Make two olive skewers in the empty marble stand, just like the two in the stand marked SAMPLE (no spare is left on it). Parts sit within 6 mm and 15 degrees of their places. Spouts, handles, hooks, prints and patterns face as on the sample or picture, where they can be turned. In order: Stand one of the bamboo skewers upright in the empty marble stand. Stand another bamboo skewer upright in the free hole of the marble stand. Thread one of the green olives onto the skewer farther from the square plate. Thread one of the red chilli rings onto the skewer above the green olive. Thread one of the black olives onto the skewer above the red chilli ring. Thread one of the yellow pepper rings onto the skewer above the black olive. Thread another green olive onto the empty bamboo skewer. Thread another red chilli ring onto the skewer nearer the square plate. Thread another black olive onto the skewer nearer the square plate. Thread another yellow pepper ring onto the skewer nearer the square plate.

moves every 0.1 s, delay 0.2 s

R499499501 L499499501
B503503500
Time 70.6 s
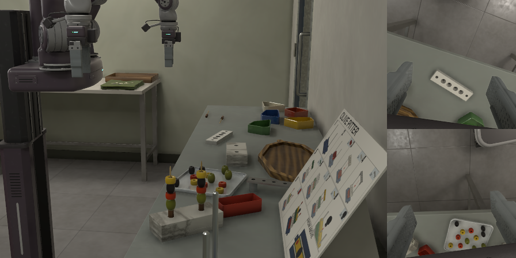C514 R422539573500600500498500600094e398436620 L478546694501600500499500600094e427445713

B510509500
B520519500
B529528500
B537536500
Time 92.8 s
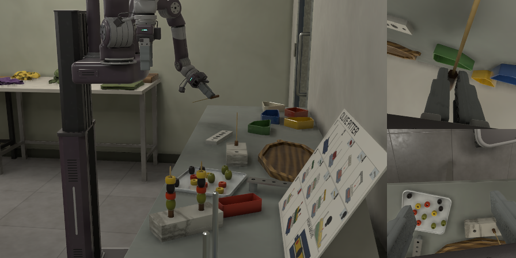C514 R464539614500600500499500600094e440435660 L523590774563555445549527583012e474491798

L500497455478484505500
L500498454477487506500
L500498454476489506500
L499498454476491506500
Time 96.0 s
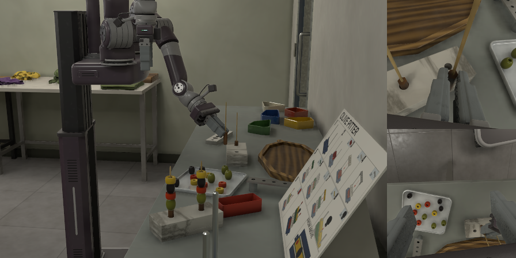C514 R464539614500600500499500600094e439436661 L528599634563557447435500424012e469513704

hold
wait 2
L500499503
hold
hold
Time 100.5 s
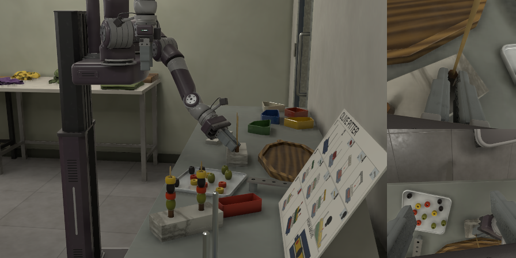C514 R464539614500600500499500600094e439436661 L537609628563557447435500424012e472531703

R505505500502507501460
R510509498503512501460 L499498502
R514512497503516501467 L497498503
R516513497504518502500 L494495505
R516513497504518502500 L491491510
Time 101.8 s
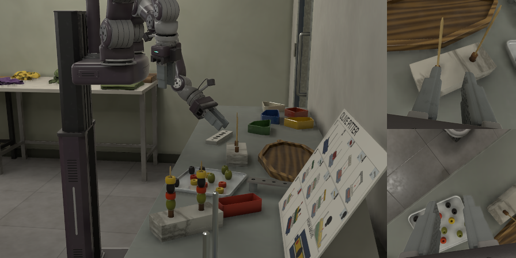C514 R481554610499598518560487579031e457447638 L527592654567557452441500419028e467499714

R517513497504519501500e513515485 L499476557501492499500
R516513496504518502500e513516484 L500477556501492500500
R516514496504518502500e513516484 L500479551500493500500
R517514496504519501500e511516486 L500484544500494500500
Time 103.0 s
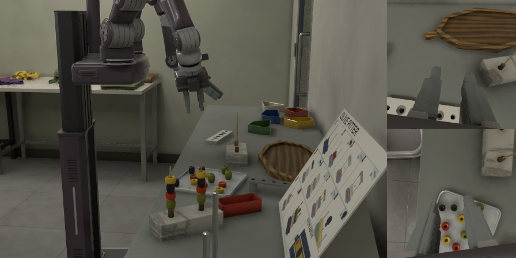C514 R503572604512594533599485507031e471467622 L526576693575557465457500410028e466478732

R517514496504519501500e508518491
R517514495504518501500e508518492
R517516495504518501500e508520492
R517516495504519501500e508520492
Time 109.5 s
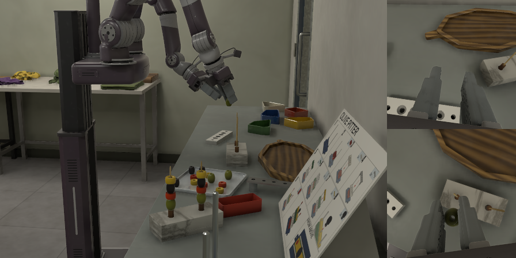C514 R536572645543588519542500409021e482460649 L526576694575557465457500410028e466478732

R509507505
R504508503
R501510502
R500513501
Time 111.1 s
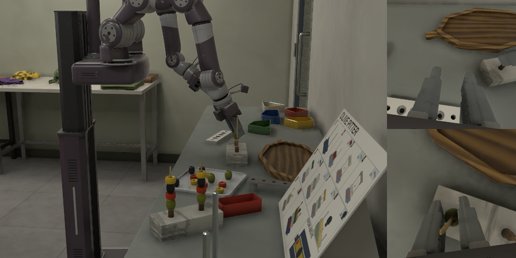C514 R542603647544588520542499409021e495487646 L526576694575557465457500410028e466478732

hold
R499499501500500500512
R499497501
R499496500
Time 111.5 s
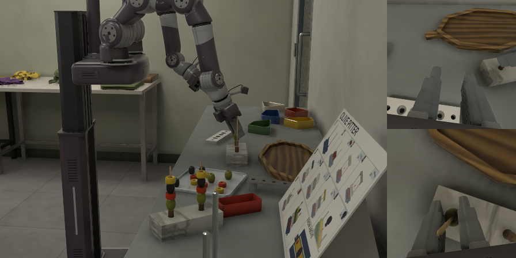C514 R542603647544588519542499409029e495487646 L526576694575557465457500410028e466478732

R497496500
R493495499
R488492495
R479486486500499500500
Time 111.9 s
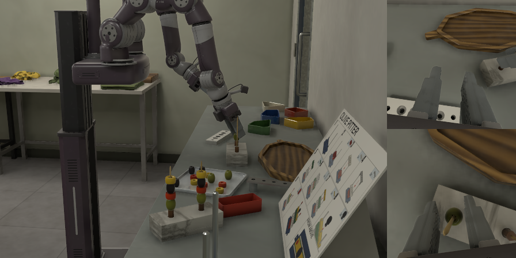C514 R541602647544588519542499409033e495485646 L526576694575557465457500410028e466478732

R469483477500498500500
R465484466500496500500
R465489459500494500500
R468494454500492500500
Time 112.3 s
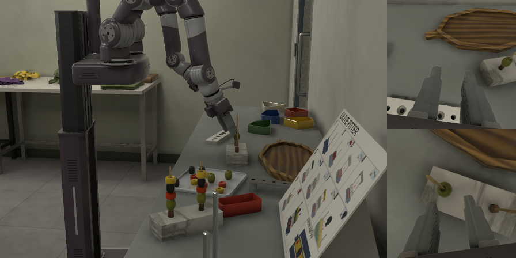C514 R530596637543588521544499410033e487479638 L526576694575557465457500410028e466478732

R471497452499492501500
R474500450499492501500
R475502450499491501500
R475504449500491501500
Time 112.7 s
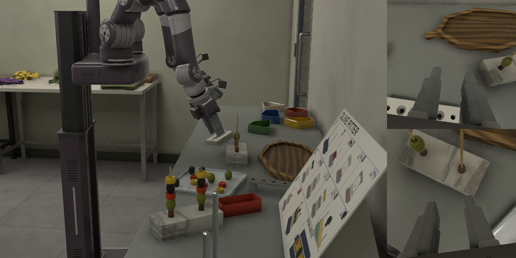C514 R518594617541588525554499416033e478479622 L526576693575557465457500410028e466478732

R475507449499491501500
R476512450499491501500
R478516453499492500500
R482522462499494500500
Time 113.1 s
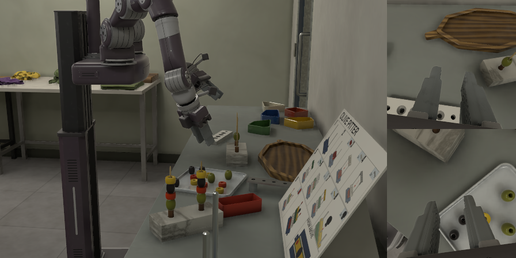C514 R508598596536588530565499424033e470487610 L526576694575557465457500410028e466478732

R486525473499495500500
R492522485
R497515495
R499507500
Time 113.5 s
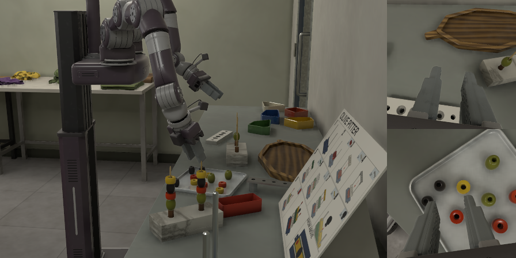C514 R502607584534588533571499429033e466500603 L526576693575557465457500410028e466478732

R499502501
hold
hold
R499504501
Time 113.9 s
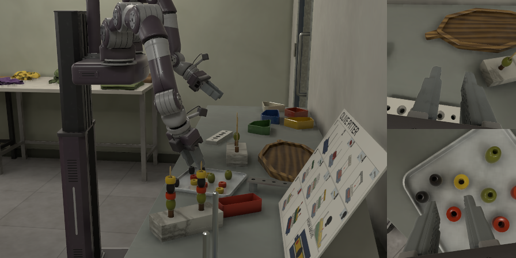C514 R502609584534588532570499429033e466502602 L526576694575557465457500410028e466478732

R499509502
R499515502
R499518501500500500497
R499516501
R499510501
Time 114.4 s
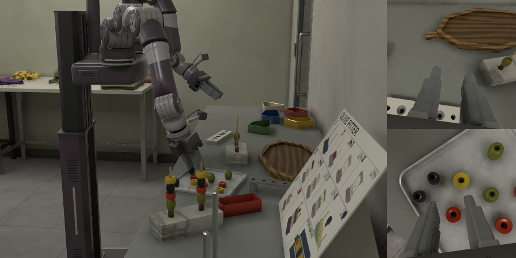C514 R502614584534588532570499429033e466507602 L526576694575557465457500410028e466478732

R499504501500500500497
R499500501
hold
R499499501499500500497
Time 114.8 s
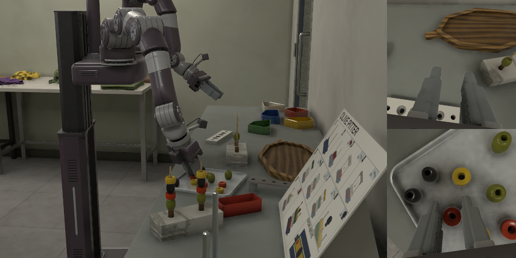C514 R502618584534588533570499429027e466510601 L526576694575557465457500410028e466478732

hold
R499499501500500500497
hold
hold
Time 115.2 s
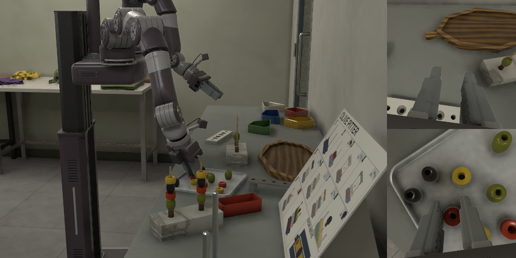C514 R502618584534589532570499429023e466510602 L526576694575557465457500410028e466478732

hold
R499492501
R500483502
R502470506500501500500
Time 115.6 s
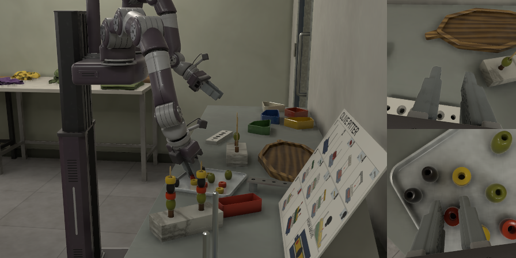C514 R502618584534588532570499429022e466509602 L526576694575557465457500410028e466478732

R504461512500503500500
R508456522500505500500
R511457531500507500500
R515461537500509500500
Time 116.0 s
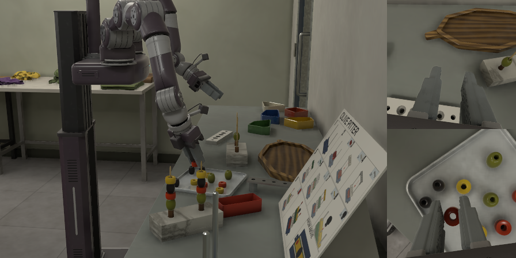C514 R504604588535589530567499426022e467494605 L526576694575557465457500410028e466478732

R517466540501511500500
R518470543501511500500
R518473545501511499500
R518476546501512499500
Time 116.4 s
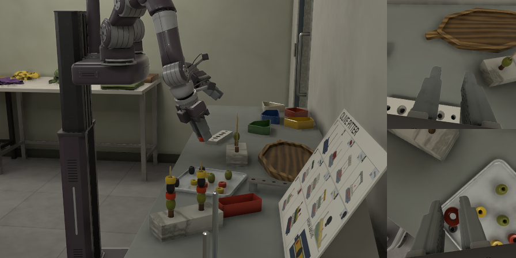C514 R511589604539589525556498417022e471477617 L526576694575557465457500410028e466478732

R519477547501512500500
R520478547501512500500
R521479547501512499500
R523482546501512499500
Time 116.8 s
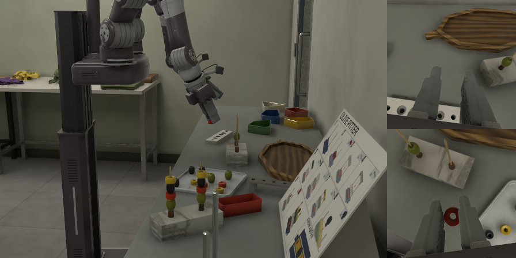C514 R520580623543589518541499409022e475465632 L526576694575557465457500409028e466478732

R524485544501511500500
R525490539500509500500
R523495530500507499500
R518500519
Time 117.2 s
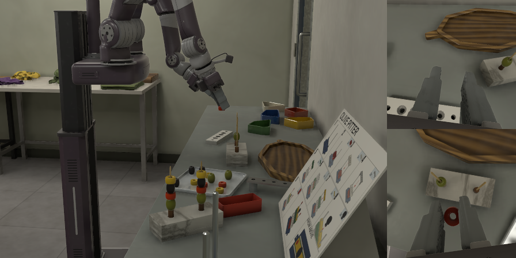C514 R530574640545588511526499403022e478460648 L526576694575557465457500410028e466478732

R512502510
R505501504501500500500
hold
R499499501
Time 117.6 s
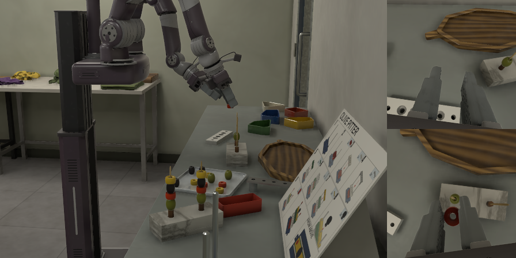C514 R536575645546588510522499403022e481462652 L526576694575557465457500410028e466478732

hold
R500499501
R504499502
R508500503
R510502504
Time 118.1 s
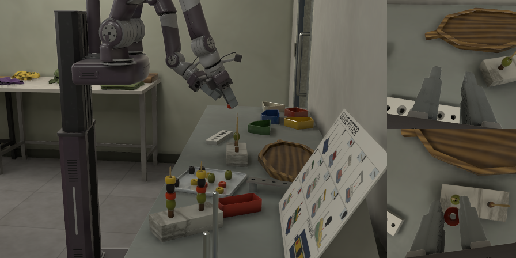C514 R536575645546588510523500403022e482462652 L526576694575557465457500410028e466478732

R510504504
R508506503
R504507502
R500509501
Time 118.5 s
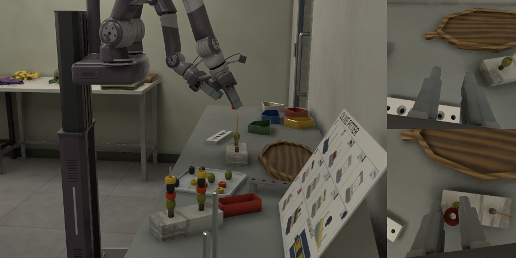C514 R541577646546588510523500403022e485464653 L526576694575557465457500410028e466478732

R499510501
R499515501
R499520501
R499525501
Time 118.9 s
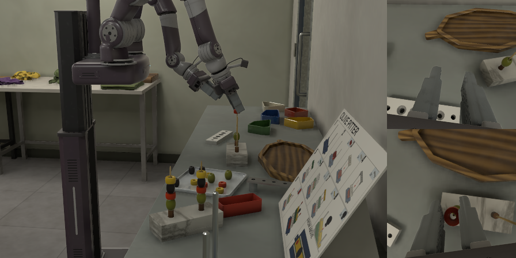C514 R542581647546588510523500403022e487469652 L526576694575557465457500410028e466478732

R498527500
R498525500
R498521501e507519499
R499515501e507514498
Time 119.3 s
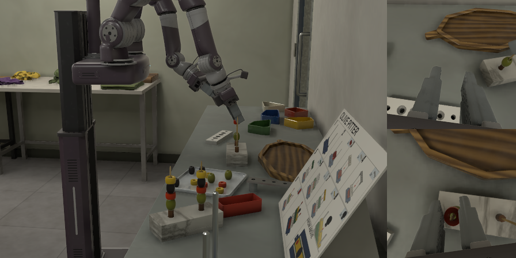C514 R542592646546588511523500403022e489479651 L526576694575557465457500410028e466478732

R499509501
hold
hold
R499501501
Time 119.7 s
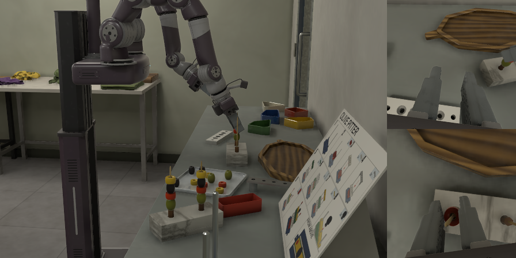C514 R542598646546588510523500403022e491483650 L526576694575557465457500410028e466478732

hold
hold
hold
R499499501500500500513
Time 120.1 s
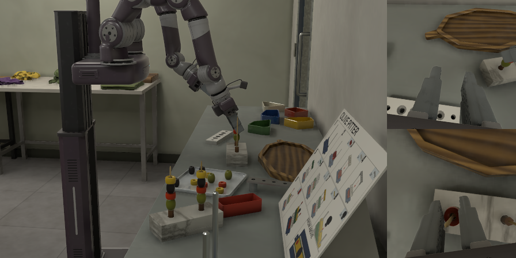C514 R542598646546588510523499403022e491483650 L526576694575557465457500410028e466478732

hold
R498497500
R496496500
R492494500
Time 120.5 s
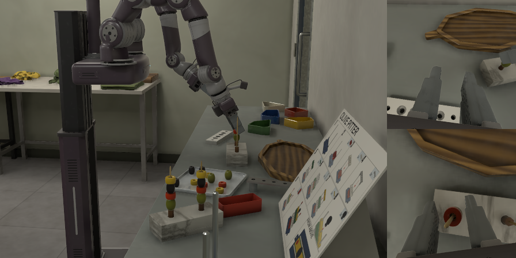C514 R542598646546588510523500403035e491483650 L527576694575557465457500410028e466478732

R486492498
R475486490500502500500
R465483480500504500500
R459486470500506500500
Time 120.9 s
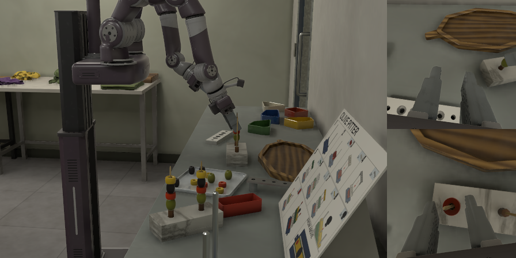C514 R536595644547588510522500402035e487479649 L526576694575557465457500410028e466478732

R459492461499509500497
R463497454499511500500
R467502451500512501497
R469506450500513501500
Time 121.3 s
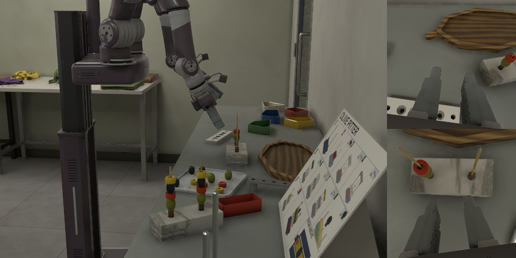C514 R520591629548588504510499401032e476474640 L526576694575557465457500410028e466478732

R470510449499514501500
R471515450499514501500
R473519453499513500500
R478525462499510500500
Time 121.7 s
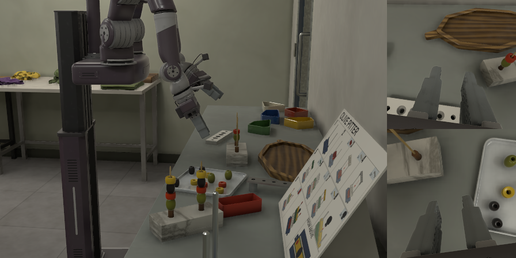C514 R508595608547588496492500400029e468478627 L526576694575557465457500410028e466478732

R484528472499507501500
R491524485499504501500
R495516494
R498507499499501500500
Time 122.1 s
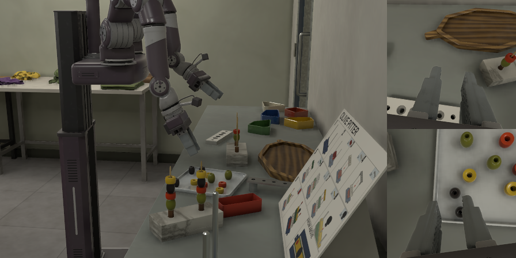C514 R501606596546588491482500402029e465488619 L526576693575557465457500410028e466478732

R499502500
hold
hold
R499504500
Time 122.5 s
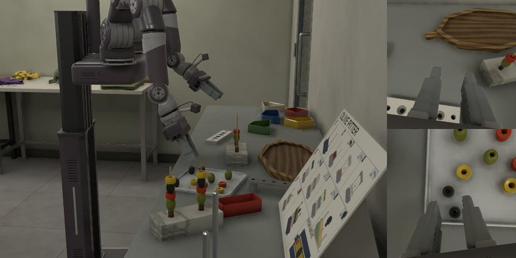C514 R501608595546588490481499402029e465491618 L526576694575557465457500410028e466478732

R499510500
R499516501
R499519501500500500497
R499516501
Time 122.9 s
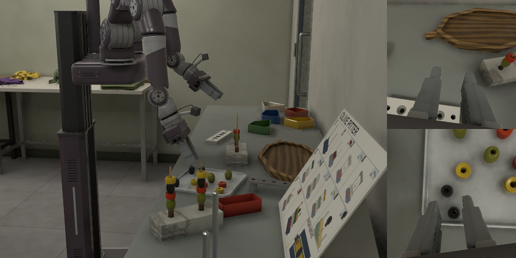C514 R501612595546588490481499402029e465495617 L526576694575557465457500410028e466478732

R499510500500500500497
R499504501
hold
hold
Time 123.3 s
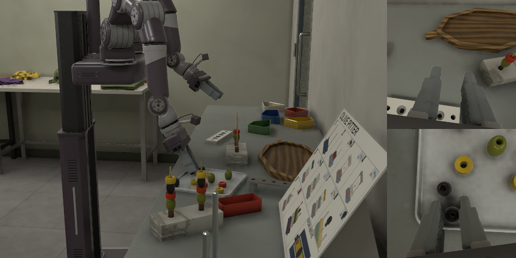C514 R501618595546588491481499402023e466500616 L526576694575557465457500410028e466478732

R500499500500500500497
R500499500500500500496
R499499501
hold
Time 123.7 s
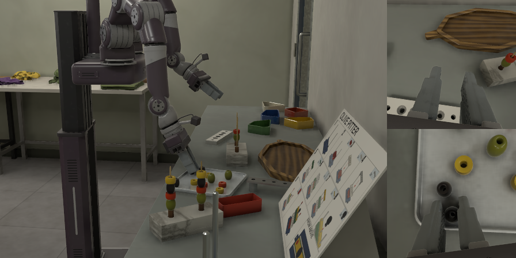C514 R501618595546588491481499402020e466500616 L526576694575557465457500410028e466478732

R499499501500500500497
R499499501500500500496
R499499501500500500508
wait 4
R499492501
R500483502
